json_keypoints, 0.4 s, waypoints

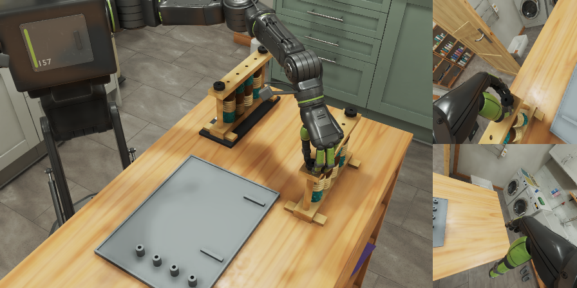R 580 -179 341, 0 0 -100, 100 0 0, 96, tips 15 -12 123, 21 106 124, 4 106 125, -13 107 122, -28 104 102. L 633 490 183, 0 0 -100, -100 -8 0, 25, tips 16 -26 124, 24 -66 125, 6 -66 125, -10 -41 58, -21 -39 53. Base. Camera 1302 27 938, -71 24 -66, 34 94 -2
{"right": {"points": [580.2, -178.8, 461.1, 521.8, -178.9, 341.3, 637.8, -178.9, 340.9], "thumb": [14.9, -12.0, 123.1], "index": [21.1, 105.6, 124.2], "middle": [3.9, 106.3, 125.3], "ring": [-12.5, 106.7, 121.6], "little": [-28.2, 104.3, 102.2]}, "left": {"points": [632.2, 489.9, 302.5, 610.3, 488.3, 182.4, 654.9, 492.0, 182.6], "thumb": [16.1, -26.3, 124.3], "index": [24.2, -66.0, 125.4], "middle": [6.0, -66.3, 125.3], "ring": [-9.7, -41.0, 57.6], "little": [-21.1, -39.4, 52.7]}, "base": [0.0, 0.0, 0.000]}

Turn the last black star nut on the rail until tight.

{"right": {"points": [580.0, -179.5, 461.0, 521.8, -179.6, 341.2, 637.8, -179.6, 340.9]}, "left": {"points": [630.8, 489.6, 301.9, 618.2, 496.6, 181.8, 646.3, 483.7, 182.0], "thumb": [16.1, -43.0, 119.7], "index": [22.7, -58.4, 123.6], "middle": [5.8, -57.2, 122.1], "ring": [-10.6, -41.7, 56.2], "little": [-21.0, -40.1, 52.1]}, "base": [0.0, -0.1, -0.001]}
